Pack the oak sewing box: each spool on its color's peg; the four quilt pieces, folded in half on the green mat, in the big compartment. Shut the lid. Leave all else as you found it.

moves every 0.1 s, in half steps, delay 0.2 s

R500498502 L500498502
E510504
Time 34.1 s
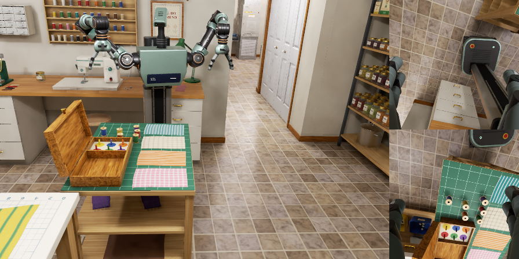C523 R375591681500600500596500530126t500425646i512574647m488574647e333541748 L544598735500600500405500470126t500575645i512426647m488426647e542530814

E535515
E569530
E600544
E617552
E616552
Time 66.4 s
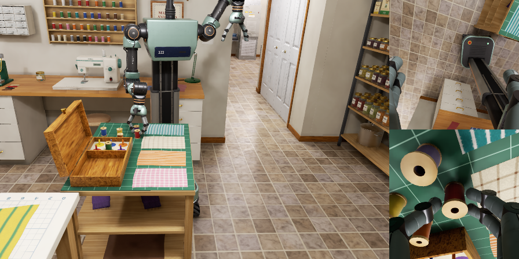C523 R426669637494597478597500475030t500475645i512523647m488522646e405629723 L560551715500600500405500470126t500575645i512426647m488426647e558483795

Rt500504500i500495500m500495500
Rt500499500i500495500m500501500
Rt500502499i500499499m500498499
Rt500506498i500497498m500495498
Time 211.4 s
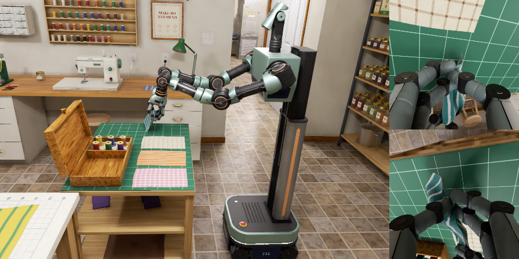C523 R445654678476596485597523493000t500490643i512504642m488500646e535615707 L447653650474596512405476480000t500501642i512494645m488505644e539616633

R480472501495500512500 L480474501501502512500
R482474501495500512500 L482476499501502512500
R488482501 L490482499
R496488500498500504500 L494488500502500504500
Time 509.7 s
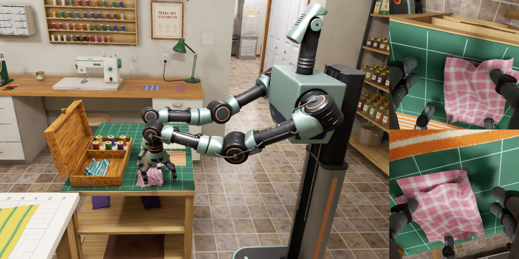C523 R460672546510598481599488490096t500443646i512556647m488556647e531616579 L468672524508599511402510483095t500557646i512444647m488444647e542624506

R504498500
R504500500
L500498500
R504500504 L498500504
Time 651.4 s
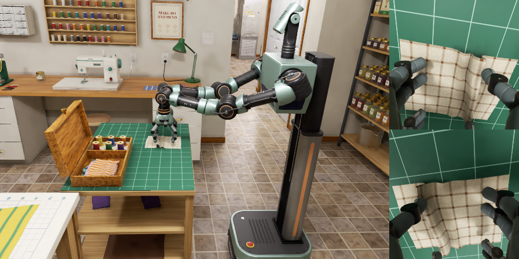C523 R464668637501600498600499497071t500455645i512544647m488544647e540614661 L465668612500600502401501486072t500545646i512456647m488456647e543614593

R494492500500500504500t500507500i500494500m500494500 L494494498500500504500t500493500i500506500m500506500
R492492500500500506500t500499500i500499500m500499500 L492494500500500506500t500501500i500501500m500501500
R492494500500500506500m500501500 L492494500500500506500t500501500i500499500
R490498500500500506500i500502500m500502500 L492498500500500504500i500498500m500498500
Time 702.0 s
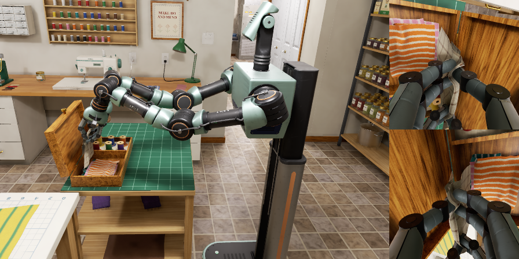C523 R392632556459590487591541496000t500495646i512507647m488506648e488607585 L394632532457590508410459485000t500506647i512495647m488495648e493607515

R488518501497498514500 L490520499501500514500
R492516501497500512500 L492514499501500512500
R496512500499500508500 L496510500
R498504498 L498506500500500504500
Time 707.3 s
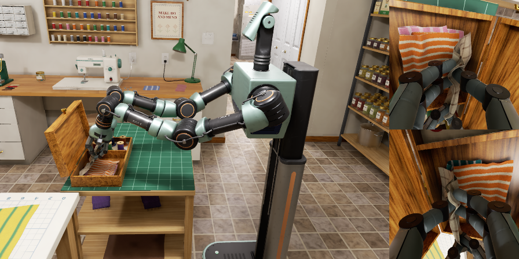C523 R398650555468594486595531496000t500495646i512507647m488506648e492615585 L400650532467594510406469485000t500506647i512495647m488495648e496616515

R520512501500500494500 L518510501498500494500
R522514501503500492500 L522514501498500494500
R520514501503500492500 L522514501499498492500
R520516501503500492500 L520516501499498492500
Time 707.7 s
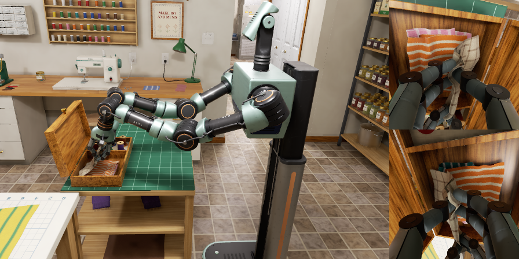C523 R402653555472595487596527496000t500495646i512507647m488506648e492616585 L403653533471595509405472485000t500506647i512495647m488495648e497617515

R520518501503500492500 L518518501499500492500
R518520501503500492500 L518520501499500492500
R514520503502502494500 L514520501499500492500
R512522503502502494500 L512522501498500494500
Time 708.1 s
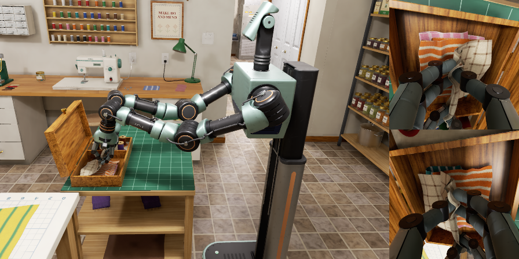C523 R405656556478597489598522497000t500495646i512506647m488506648e493617584 L407657533477597508404478485000t500506647i512495647m488495648e498618516

R508520501 L508518501500500496500
R506516500 L506516500
R504512500 L504512500
R504506500 L504508500
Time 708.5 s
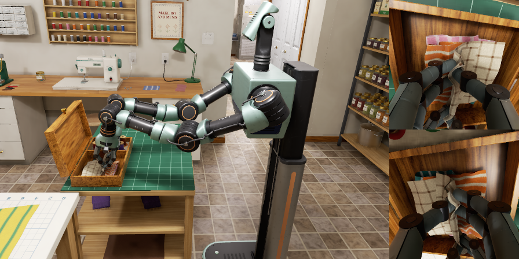C523 R407661556481598490598518496000t500495646i512506647m488506648e493618584 L409661533481598508403482485000t500506647i512495647m488495648e498618516

hold
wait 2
R502498500
R502500500 L504500500
R504504500 L504504500
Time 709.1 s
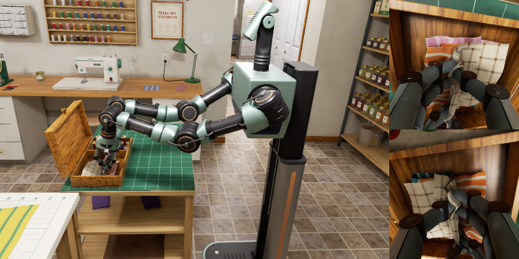C523 R407663556481598490598518496000t500495646i512506647m488506648e494619584 L409663533481598508403482485000t500506647i512495647m488495648e498619516

R504508500 L502508500
R502508500 L502510500
R500508500 L502508498
R498506502500500502500 L500506498500500504500
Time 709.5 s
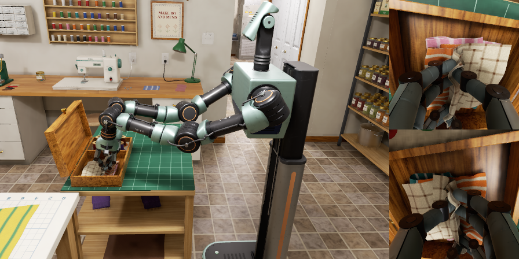C523 R407665556481598490598518496000t500495646i512506647m488506648e494619584 L409665533481598508403482485000t500506647i512495647m488495648e498619516

R496504502500500504500 L496504500
R494502500498498506500 L496502500502500506500
R492500499498498506500 L494500500502500506500
R490498499498500506500 L494500500502500506500
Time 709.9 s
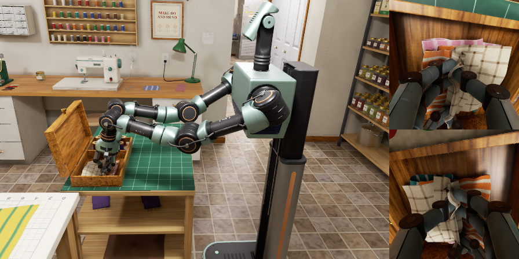C523 R406666556480597490598520496000t500495646i512506647m488506648e494619585 L408666533479597508403480485000t500506647i512495647m488495648e499620515

R490496499498500506500 L490496499502500506500
R490496499498500506500 L490496497500500506500
R490496499500500506500 L490496497500502506500
R490496499500500506500 L494498500502502506500
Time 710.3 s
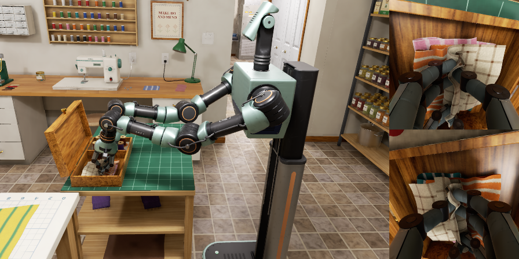C523 R403666556476596488597524497000t500495646i512507647m488506648e494619585 L405667533474596509404476485000t500506647i512495647m488495648e499620515

R490496499498500506500 L494498500502500506500
R490496501498500506500 L494498500502500506500
R492498501498500506500 L492498497500500506500
R494498500 L494498498500500504500
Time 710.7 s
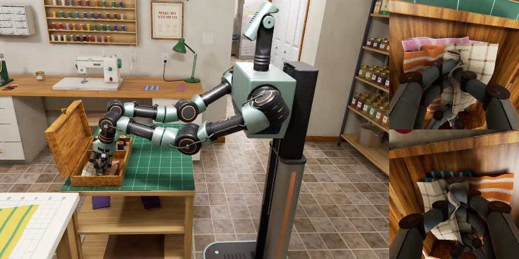C523 R400666555472595487596528496000t500495646i512507647m488506648e493618586 L403666533470595510405472485000t500506647i512495647m488495648e499621515

R496498500500500504500 L496498500502500504500
R496496500 L498498500502500504500
R500498500500498502500
hold
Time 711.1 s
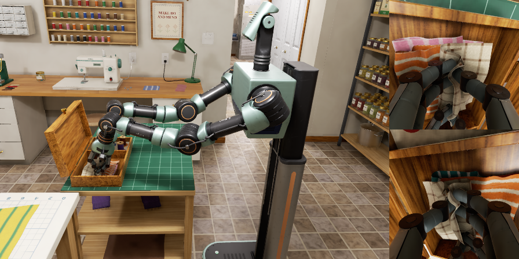C523 R398666555469594486595531496000t500495646i512507647m488506648e493618586 L401667533467594510406469485000t500506647i512495647m488495648e499621514

hold
hold
R502496500 L502496500
R502494500500500502500 L500492500500500502500
R500490500500500504500 L498486500
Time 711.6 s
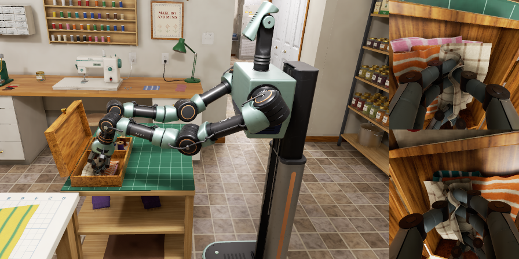C523 R398666555469594486595531497000t500495646i512507647m488506648e493618586 L401667533467594510406469485000t500506647i512495647m488495648e499621514

R500486500500500504500 L498484500500500504500
R498480500500500504500 L496480500500500504500
R496478500500500504500 L494478500500500506500
R494478500500500506500 L492476499500500506500
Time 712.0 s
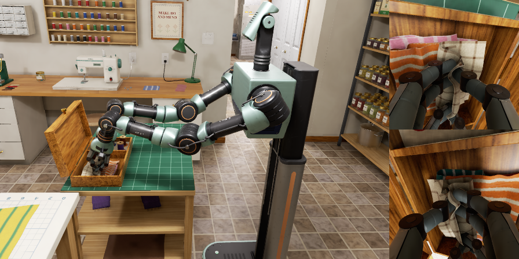C523 R397664555467593486594533497000t500495646i512507647m488506648e493618586 L400664532465593510407467485000t500506647i512495647m488495648e499621514

R494480500500500506500 L492478497500500506500
R494480500497500508500 L492478497499500508500
R494478500497500508500 L492480497499500508500
R494480500497500510500 L492480499501502508500
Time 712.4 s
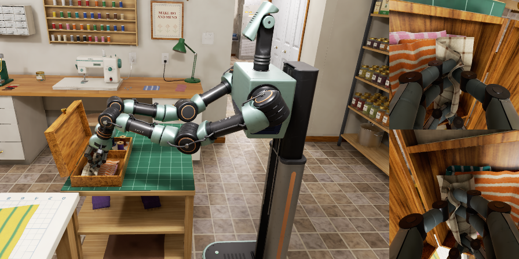C523 R395660555463592486593537497000t500495646i512507647m488506648e493618586 L397660532461592510408463485000t500506647i512495647m488495648e498620514

R492478499499500510500 L490478499501502510500
R492480499499500510500 L492480499501500510500
R492476499497500510500 L492478499501500510500
R494480500497500508500 L494480500499500508500
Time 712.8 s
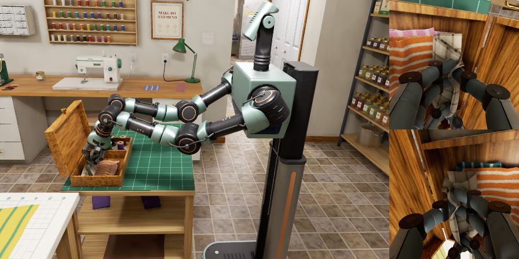C523 R393656555457589484590543496000t500495646i512507647m488506648e493619585 L395656532455589511411457486000t500506647i512495647m488495648e498620514

R496484502500500506500 L496484500499500508500
R498488500502500506500 L496486500500500506500
R500492500 L498490500
L502494500500500502500
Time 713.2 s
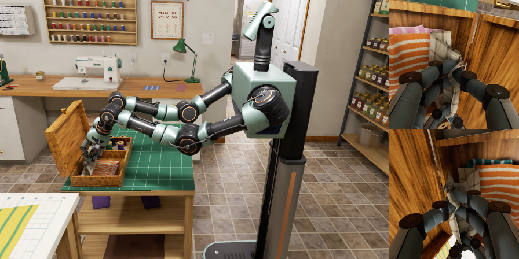C523 R391652555452586484588548496000t500495646i512507647m488506648e494619585 L393653532450586511414452485000t500506647i512495647m488495648e499621515

hold
hold
hold
L502498500
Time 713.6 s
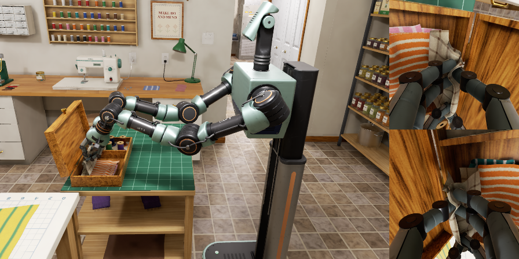C523 R390652555451586484587549496000t500495646i512507647m488506648e494620585 L393652532449586511414451485000t500506646i512495647m488495648e499621515

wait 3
L504500500
R504502500 L504502500500500498500
R504508500 L504506500
R504512500500500498500 L504508500500500498500
R506514500500500496500 L504512500500500498500
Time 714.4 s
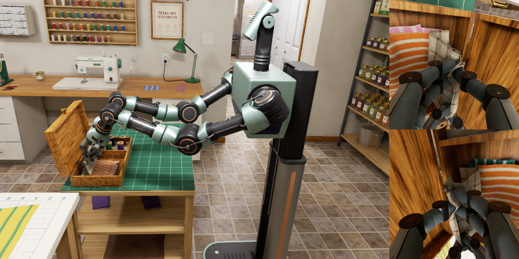C523 R390652555451586484587549496000t500495646i512507647m488506648e494620585 L393652532450586511414451485000t500506646i512495647m488495648e499621515

R508512501498500496500 L506512498500500496500
R512512501500500496500 L508512499500500494500
R512510503500500494500 L512510501500500494500
R514506501501500492500 L516506501500500494500
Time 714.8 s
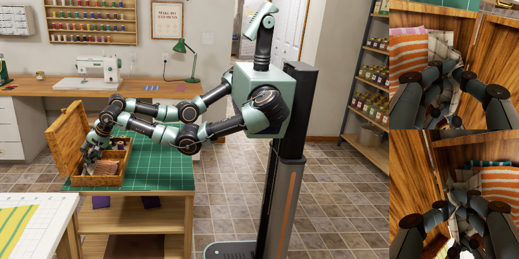C523 R391655555453587484588547496000t500495646i512507647m488506648e494620585 L393655532452587511413453485000t500506647i512495647m488495648e499621514

R516504503501500492500 L518506501499500492500
R518506501503500492500 L518506501499500492500
R518506501503500490500 L520506501499500492500
R516504501501500490500 L520508501501500492500
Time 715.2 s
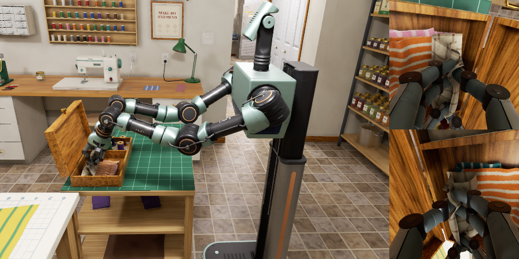C523 R394658555458589484591542496000t500495646i512507647m488506648e494620585 L395657532456589511410458485000t500506647i512495647m488495648e499621514

R516506503501500492500 L518508501501500490500
R516508503502500494500 L516510501499500492500
R514510501503500492500 L516510501499498492500
R514510501503502492500 L516510503499498492500
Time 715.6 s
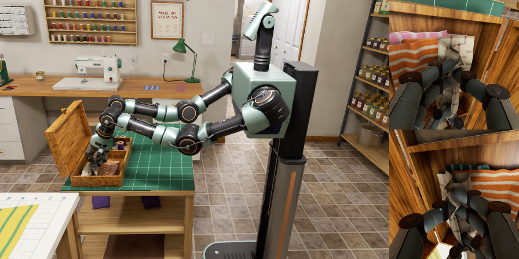C523 R397659555464592485593536496000t500495646i512507647m488506648e494619585 L399660532462592511408464485000t500506647i512495647m488495648e499621515

R514510501503502492500 L514510503499500492500
R514510501502500494500 L514512501498500494500
R512508501500500494500 L514512501500500494500
R514510501501500492500 L516512501501500492500
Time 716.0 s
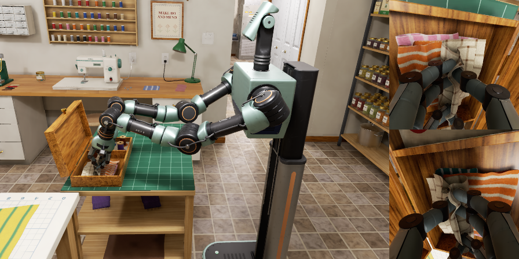C523 R399662555469594487595531496000t500495646i512507647m488506648e493619585 L402662533468594509406469485000t500506647i512495647m488495648e499620515

R514510501503500492500 L514510501499500492500
R512510501502500494500 L512510501498500494500
R512508501502500496500 L512508501498500496500
L510506501
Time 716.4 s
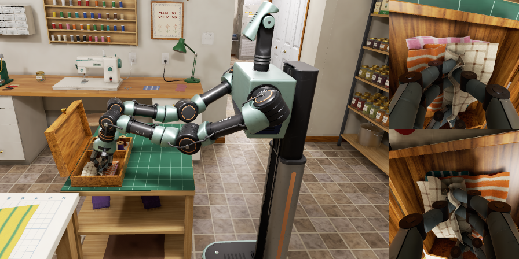C523 R401665555474596488597526497000t500495646i512507647m488506648e493618585 L404665533473596509405474485000t500506647i512495647m488495648e499620515

R508502501500500498500 L508502501500500498500
hold
hold
hold
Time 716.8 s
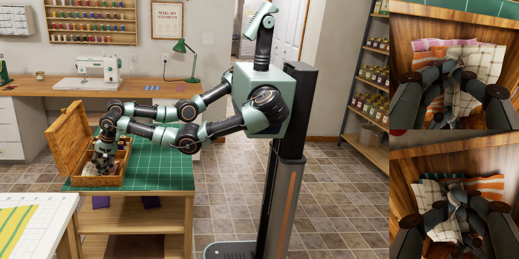C523 R403666555476596489597524497000t500495646i512507647m488506648e493618585 L406667533475596508404476485000t500506647i512495647m488495648e499621515

Rt500512494i500491496m500489495 Lt500487493i500509495m500510494
Rt500496498i500504499m500503498 L504498500t500503498i500496499m500496498
R506496500500500498500t500480500i500519500m500518499 L506498500500500498500t500520499i500481500m500482499
R508498501500500496500t500478500i500520500m500522499 L508498501500500496500t500524500i500480500m500476500
R508498501502500496500t500477500i500520500m500521500 L508496501498500496500t500522500i500479500m500478500
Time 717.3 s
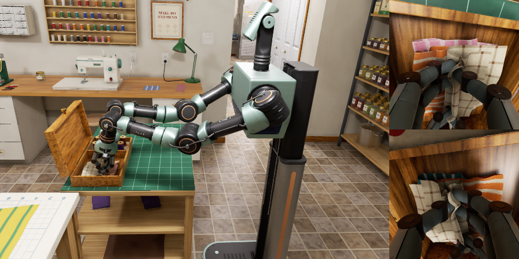C523 R403667556477597489597523497000t500494645i512508647m488507647e493618585 L406667533475597508404477485000t500507645i512493646m488493647e499620515

R510498501502500496500t500488500 L508498501498498496500t500511500
R510496501500500496500 L510498501500500496500m500495500
R510496501500500494500t500498500i500502500 L510496501500500494500
R508494503 L510494501
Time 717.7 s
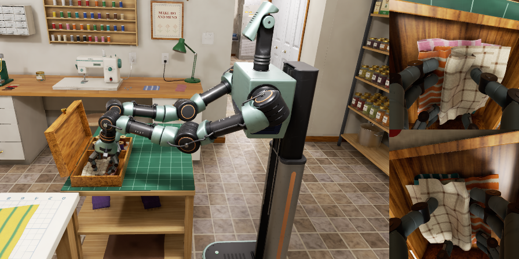C523 R404667556480597490598520497043t500469646i512529647m488529647e492617585 L407667533479597507403480485043t500531646i512471647m488470647e498619515

R508494503502500496500 L508494501498500496500
R510494501502502494500 L508494501498500496500
R508492501 L508490501498500496500
R508494501500500496500 L508492501498500496500
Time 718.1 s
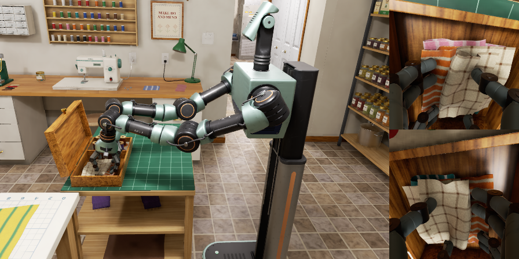C523 R405666556483598491599517497045t500468646i512530647m488531647e492616585 L408667533482598507403483485045t500531646i512469647m488470647e498618515

R508494501502500496500 L506494500500500496500
L506494500
R506496500 L504494498500500498500
hold
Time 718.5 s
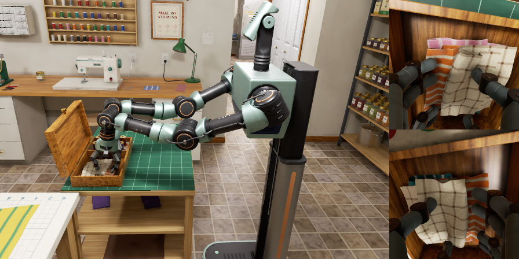C523 R406665556486599492599514496045t500468646i512530647m488531647e491613585 L409666533485599507402486485045t500531646i512469647m488470647e497616515

L504498500
hold
L504498500
hold
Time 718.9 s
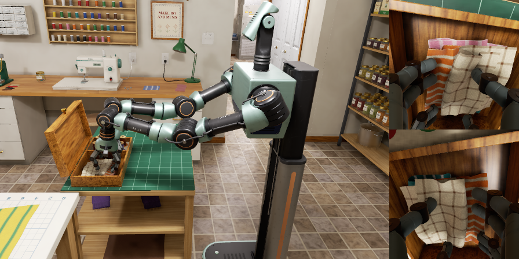C523 R406665556486599492599514496045t500468646i512530647m488531647e491613585 L409666533486599506402487485045t500531646i512469647m488470647e496616515

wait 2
R504494500t500509500i500491500m500491500 L504494500t500491500i500508500m500509500
R504490500t500513500i500488500m500488500 L502490500500500502500t500487500i500512500m500513500
R502484500500500502500t500513500i500488500m500488500 L500484500500500504500t500487500i500512500m500513500
R502480500500500504500t500503499i500497499m500497499 L498480500500500504500t500497499i500502499m500503499
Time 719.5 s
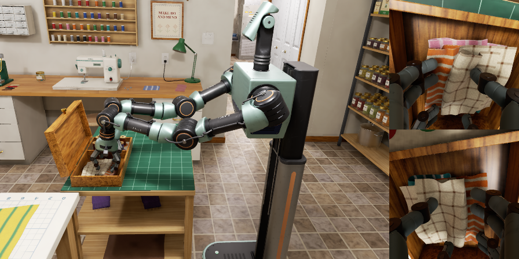C523 R406665556486599492599514496037t500472646i512527647m488527647e491613585 L409665533486599506402487485037t500527646i512473647m488474647e496616515

R498480500500500506500t500507497i500494498m500494498 L492476499500500506500t500493498i500505499m500506498
R494482502499500508500t500502500i500499500m500499500 L486476499499500508500t500498500i500501500m500502500
R486484503497500508500t500507498i500495499m500495499 L482484499499500510500t500493498i500505499m500506499
R482488503497498510500t500509497i500493498m500493498 L478490497499500510500t500491497i500507498m500507498
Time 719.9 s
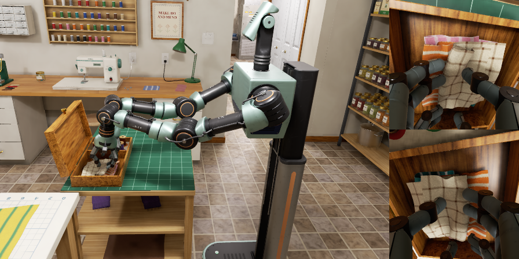C523 R406661556483598492599517496018t500483644i512518646m488518646e491614584 L407661533482598506403483485018t500517645i512481646m488483646e496615515

R478494503497498510500t500499501i500499501m500499501 L474496496501500512500t500500501i500500501m500501500
R478504503497500510500t500499501i500500501m500500501 L472500498501500512500t500505502i500500501m500497501
R478508503499500510500t500494503i500503502m500503502 L474508498501500512500
R480512503499500510500t500497501 L478512499501500512500
